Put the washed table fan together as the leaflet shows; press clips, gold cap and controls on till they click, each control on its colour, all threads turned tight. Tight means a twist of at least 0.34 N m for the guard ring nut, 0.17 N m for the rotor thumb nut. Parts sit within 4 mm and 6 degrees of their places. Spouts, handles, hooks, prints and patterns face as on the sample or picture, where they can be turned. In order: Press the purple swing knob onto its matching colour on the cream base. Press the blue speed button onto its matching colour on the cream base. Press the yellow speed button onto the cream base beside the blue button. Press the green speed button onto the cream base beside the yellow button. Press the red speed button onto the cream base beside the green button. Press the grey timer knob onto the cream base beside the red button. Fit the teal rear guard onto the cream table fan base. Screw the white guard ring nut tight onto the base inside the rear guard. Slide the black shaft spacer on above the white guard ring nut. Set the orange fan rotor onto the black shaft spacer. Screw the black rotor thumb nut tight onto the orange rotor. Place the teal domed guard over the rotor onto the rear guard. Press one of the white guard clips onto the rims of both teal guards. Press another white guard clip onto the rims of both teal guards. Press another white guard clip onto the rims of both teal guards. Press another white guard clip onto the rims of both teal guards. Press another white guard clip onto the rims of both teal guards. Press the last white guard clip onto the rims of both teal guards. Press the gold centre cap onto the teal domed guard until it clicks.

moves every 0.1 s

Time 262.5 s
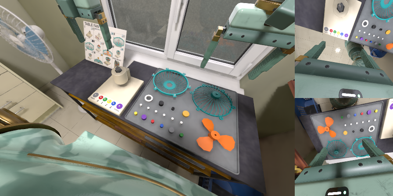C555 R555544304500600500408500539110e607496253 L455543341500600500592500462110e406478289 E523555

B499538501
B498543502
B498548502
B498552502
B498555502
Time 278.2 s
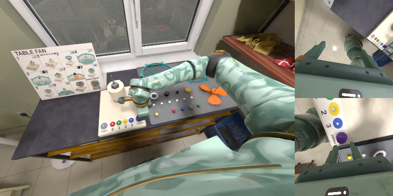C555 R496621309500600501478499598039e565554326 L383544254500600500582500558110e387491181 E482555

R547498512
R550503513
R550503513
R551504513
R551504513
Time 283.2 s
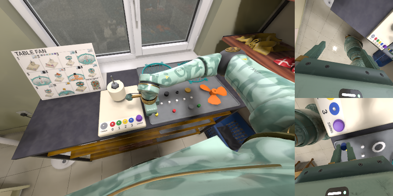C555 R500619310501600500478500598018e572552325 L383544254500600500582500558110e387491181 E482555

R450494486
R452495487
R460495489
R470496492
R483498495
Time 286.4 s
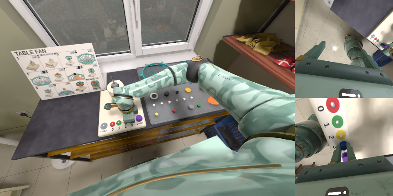C555 R479628305500600500478500598018e547559324 L383544254500600500582500558110e387491181 E482555

hold
R499499501
R499498501
R499497501
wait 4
R499497501500500500510
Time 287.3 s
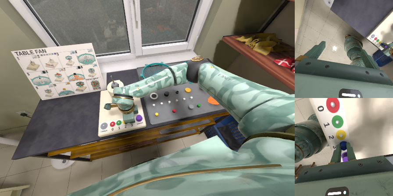C555 R479628305500600500478500598018e547559324 L383544254500600500582500558110e387491181 E482555

R499497501500500500509
hold
hold
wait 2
R503494501
R508487502
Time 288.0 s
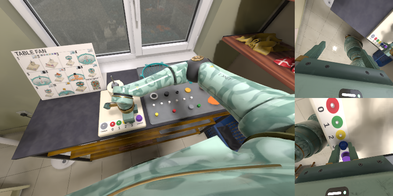C555 R479627305500600500478500598027e547558324 L383544254500600500582500558110e387491181 E482555

R519483505
R531483509500500500506
R541490512
R549498514
R551505515
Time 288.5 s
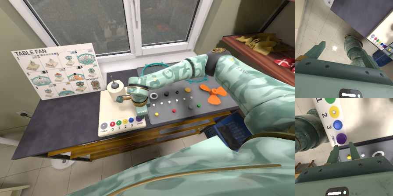C555 R496621310500600500478500598033e565552326 L383544254500600500582500558110e387491181 E482555

R548508514
R540509511
R531508508
R519505505
R509502503
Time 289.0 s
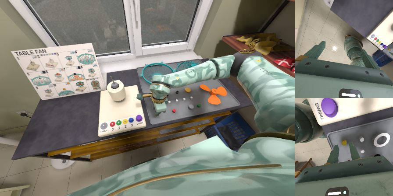C555 R514625315500600500478500598033e584551322 L383544254500600500582500558110e387491181 E482555

hold
hold
hold
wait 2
R500504499
R501508499
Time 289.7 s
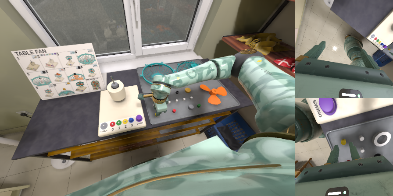C555 R515626316500600500478500598033e584552322 L383544254500600500582500558110e387491181 E482555

R501514499
R501517499
R501517499
R501515499
R500510499
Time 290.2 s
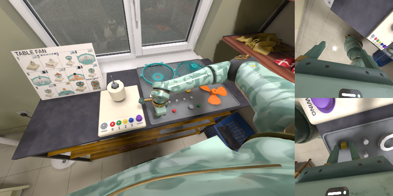C555 R515634315500600500478500598033e584556321 L383544254500600500582500558110e387491181 E482555

R500506499
R500503500
hold
hold
hold
R500499500500500500467
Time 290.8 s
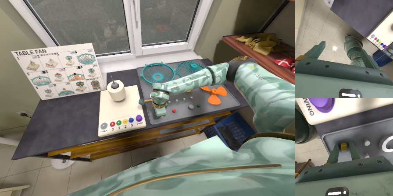C555 R515635315500600500478500598033e583557321 L383544254500600500582500558110e387491181 E482555

hold
hold
hold
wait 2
R498493499
R495484498
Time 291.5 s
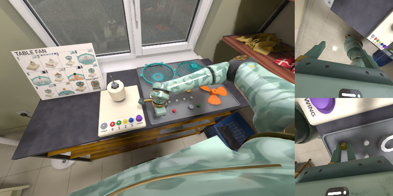C555 R514633315500600500478500598018e583557321 L383544254500600500582500558110e387491181 E482555

R486474496
R476469493
R465470490
R457475488
R451482486
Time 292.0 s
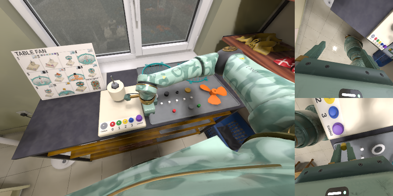C555 R498619311500600500478500598018e570551326 L383544254500600500582500558110e387491181 E482555

R449489485
R448493484
R450495485
R458496488
R468497491e471505493
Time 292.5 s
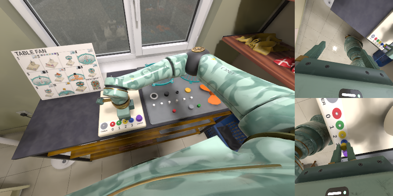C555 R474616304501600500478500598018e544551325 L383544254500600500582500558110e387491181 E482555

R481499495
R492500497 L501500500
R498500499
hold
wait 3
R500504500
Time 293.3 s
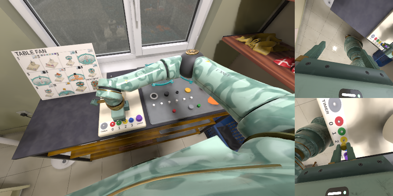C555 R470617303500600500478500598018e539553324 L383544254500600500582500558110e387491182 E482555

R500509500
R501516499
R501520499
R501520499
R500516500
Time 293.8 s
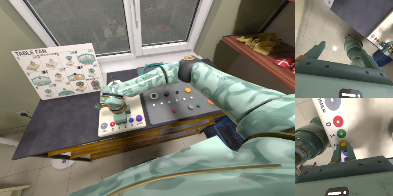C555 R470625303500600500478500598018e539557322 L383544254500600500582500558110e387491181 E482555

R500514500
R500512500
R500511500
R500514500
R500516500
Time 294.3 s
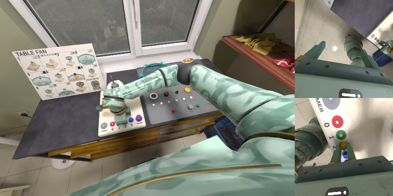C555 R470629304500600500478500598018e538560322 L383544254500600500582500558110e386491182 E482555

R500518500
hold
R499501501
hold
hold
hold
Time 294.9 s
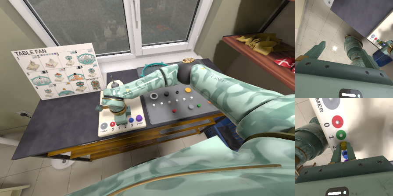C555 R470628303500600500478500598018e538559322 L383544254500600500582500558110e387491182 E482555

hold
R499499501
R499498501
hold
hold
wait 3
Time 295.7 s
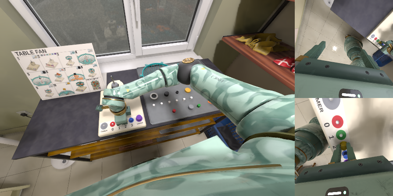C555 R470628303500600500478501598018e538559322 L383544254500600500582500558110e387491182 E482555

R499497501500500500510
R499497501500500500509
hold
hold
R500500500
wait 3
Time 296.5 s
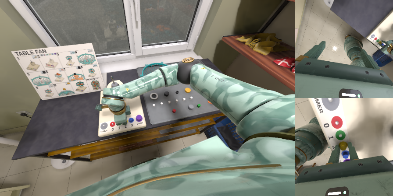C555 R470628303501600500478501598027e538559322 L383544254500600500582500558110e387491181 E482555

R503493500
R508487501
R519483505
R531484508500500500506
R542488511
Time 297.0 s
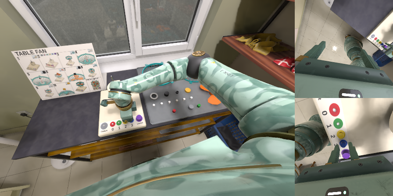C555 R479621306500600500478500598033e546555325 L383544254500600500582500558110e387491182 E482555

R549495512500500500500
R553499513
R553501513
R552502512
R553503512
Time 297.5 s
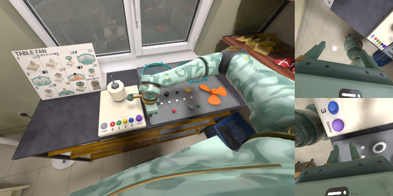C555 R506621312500600500478500598033e573551325 L383544254500600500582500558110e387491181 E482555

R553503513
R553502513
R553502513
R553503513
R553503513
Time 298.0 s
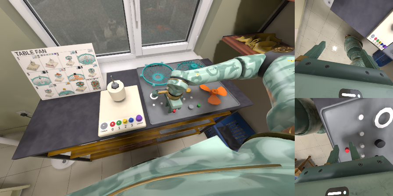C555 R534622319499600500478500598033e600547315 L383544254500600500582500558110e387491181 E482555

R553503513
R552503513
R552503513501500499500
R552502513
R552502512
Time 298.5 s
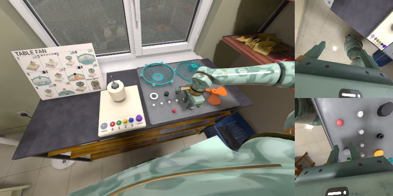C555 R561624325500600500478500598033e620543298 L383544254500600500582500558110e387491181 E482555

R552503513
R549503512
R542502510
R532501507
R519500504
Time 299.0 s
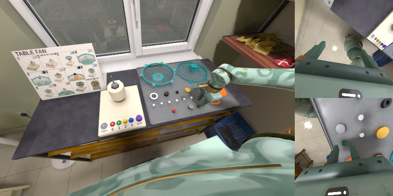C555 R582625330499600500478500598033e628540285 L383544254500600500582500558110e387491182 E482555

R508500503
R502500501
hold
hold
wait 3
R500503500
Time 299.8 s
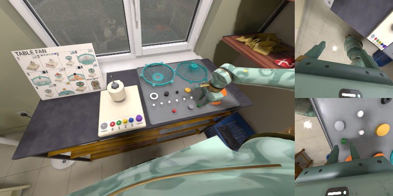C555 R583625331500600500478500598033e629540284 L383544254500600500582500558110e387491182 E482555

R500508500
R500514499
R500517499
R500516499
R500514499
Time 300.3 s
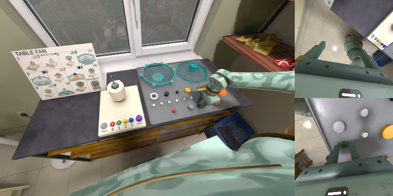C555 R583633331500600500478500598033e628541286 L383544254500600500582500558110e387491181 E482555

R500510500
R500506500
R500503500
hold
hold
hold
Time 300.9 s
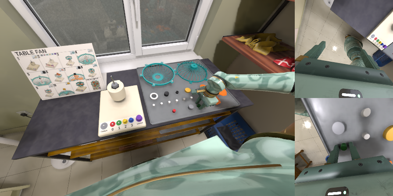C555 R583635331500600500478500598033e627542287 L383544254500600500582500558110e387491182 E482555

R500499499500500500467
hold
hold
hold
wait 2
R498493500
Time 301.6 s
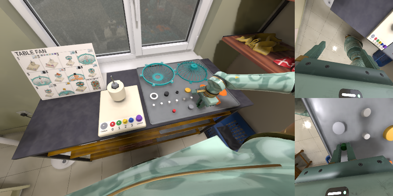C555 R583635331500600500478500598018e627542287 L383544254500600500582500558110e387491182 E482555

R494486499
R484479496
R473476493
R461480490
R453487488e485502524
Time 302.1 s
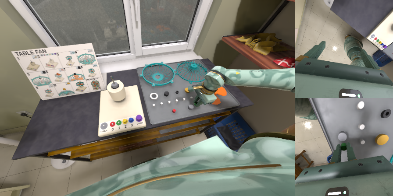C555 R572626328500600501478499598018e626541289 L383544254500600500582500558110e387491182 E482555

R449492487e480503530
R448494487e475504533
R449496487e472507533
R448495487e469507533
R448495486e464507533
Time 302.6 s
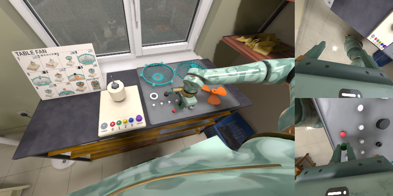C555 R546623322500600500478500598018e612544306 L383544254500600500582500558110e387491182 E482555

R448494486
R448495487500500501500
R448495487
R448495487
R449495487
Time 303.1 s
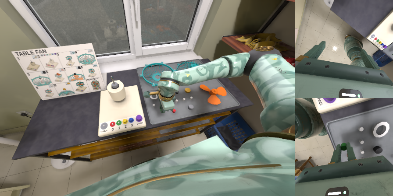C555 R519620315500600501478499598018e589548321 L383544254500600500582500558110e387491182 E482555

R448495486
R448495486
R449495487
R449496487
R448496487500500501500
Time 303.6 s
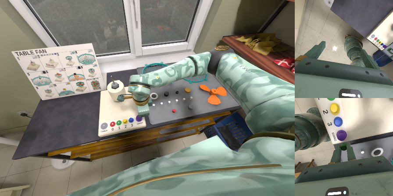C555 R492618308500600500478500598018e560551327 L383544254500600500582500558110e387491182 E482555

R449497487
R450497487
R451497487
R459497490
R469498493
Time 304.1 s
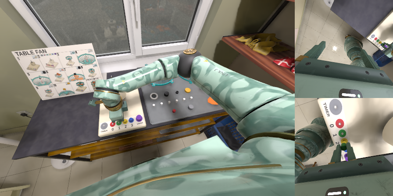C555 R467617302500600500478500598018e535552323 L383544254500600500582500558110e387491182 E482555

R483499496
R493500498
R498500500
hold
hold
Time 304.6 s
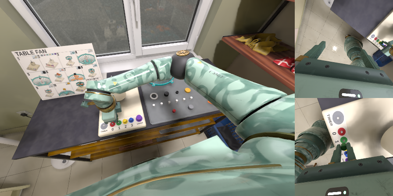C555 R462617301500600501478499598018e530552321 L383544254500600500582500558110e387491182 E482555

hold
hold
R501504500
R501509500
R501516500
R500520499
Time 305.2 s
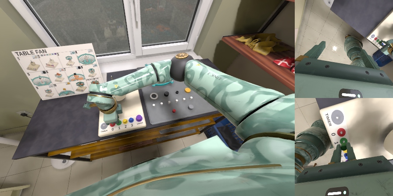C555 R462621301500600500478500598018e531554321 L383544254500600500582500558110e387491182 E482555

R500520499
R500517500
R500514500
R500512499
R500511500
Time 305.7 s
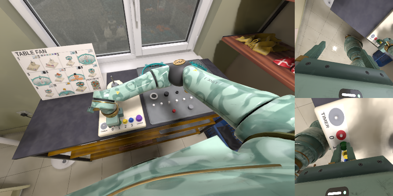C555 R462628301500600501478499598017e530559319 L383544254500600500582500558110e387491182 E482555

R501514500
R501516500
R500517500
R500518500
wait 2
R499501501 L498501502
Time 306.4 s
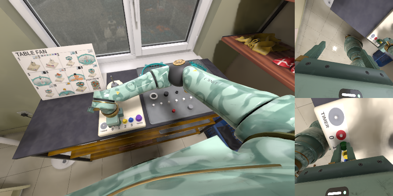C555 R461629302499600501478499598017e529559320 L383544254500600500582500558110e386492182 E482555

hold
hold
hold
hold
R498499501
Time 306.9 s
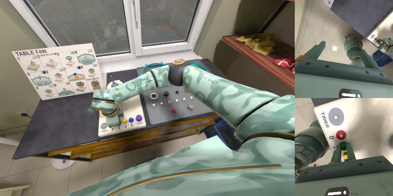C555 R462628301500600500478500598017e530559319 L383544254500600500582500558110e387491182 E482555

R498498501
hold
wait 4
R498497501501500501510
hold
hold
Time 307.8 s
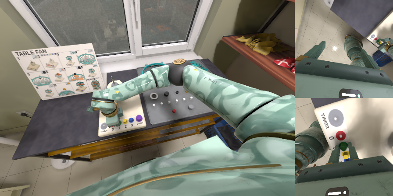C555 R461628301500600501478499598027e530558319 L383545254500600500582500558110e387491182 E482555

R501500500
R501500500
hold
hold
R503494500
R508487502
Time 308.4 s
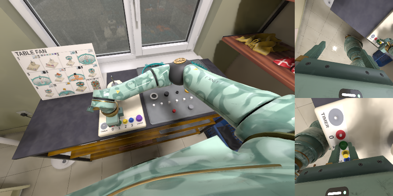C555 R462626302499600501478499598027e530558320 L383545254500600500582500558110e387491182 E482555

R519483505
R531484508500500500506
R542489511
R549494513
R553498513
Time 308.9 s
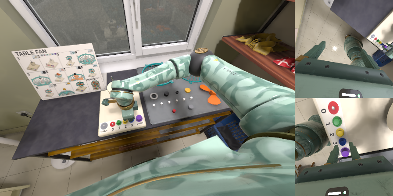C555 R481620307499600501478499598033e547552326 L383545254500600500582500558110e387492182 E482555

R553500513
R553502513
R553503514e555498495
R553504513
R553505513
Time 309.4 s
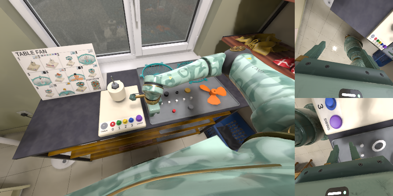C555 R509622314499600501478499598033e576551325 L383545254500600500582500558110e386492182 E482555

R553506513
R552506514
R552505513
R550505512
R542504511
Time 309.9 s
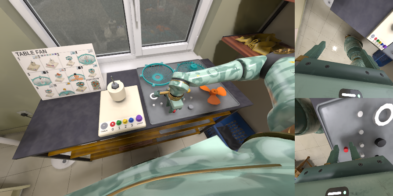C555 R535625320499600501478499598033e602547314 L383545254500600500582500558110e386492182 E482555

R532503508
R518502505500500499500
R508501502
hold
hold
hold
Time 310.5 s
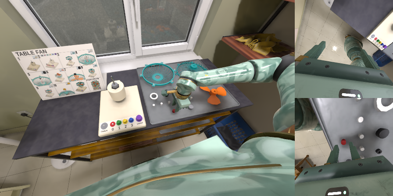C555 R542626322499600501478499598033e609546309 L383545254500600500582500558110e386492182 E482555

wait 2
R501503500
R501507500
R501513499
R501517499
R501517499
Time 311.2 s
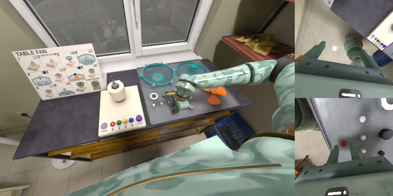C555 R542631322500600501478499598033e608548309 L383545254500600500582500558110e386492182 E482555

R501514499
R500509500
R500506500
hold
hold
